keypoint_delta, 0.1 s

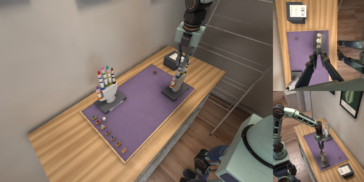R 223 411 551, 7 99 11, 85 0 -52, 14. Base. Camera 658, 0 75 66, 100 0 0

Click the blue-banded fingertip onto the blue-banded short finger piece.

R500496500512500492488500507 B500500500
